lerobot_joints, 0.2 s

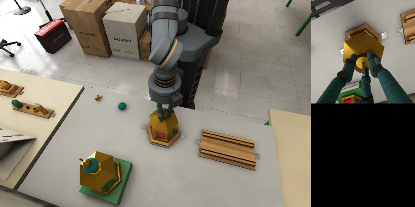R joints -20 -28 24 108 -14 55 -19, 442 312 159, 1 2 -100, -79 62 0, 30. Torso joints 776. Base. Camera 681 537 718, -37 -42 -83, -73 69 -2
{"j1.pos": -19.6, "j2.pos": -28.3, "j3.pos": 23.5, "j4.pos": 108.4, "j5.pos": -14.4, "j6.pos": 54.9, "j7.pos": -18.7, "grip.pos": 24, "t1.pos": 776.5, "forward.pos": 0.0, "left.pos": 0.0, "turn_left.pos": 0.0}

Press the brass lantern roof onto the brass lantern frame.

{"j1.pos": -19.6, "j2.pos": -28.3, "j3.pos": 23.3, "j4.pos": 108.4, "j5.pos": -14.5, "j6.pos": 54.7, "j7.pos": -18.5, "grip.pos": 0, "t1.pos": 776.7, "forward.pos": 0.0, "left.pos": 0.0, "turn_left.pos": 0.0}
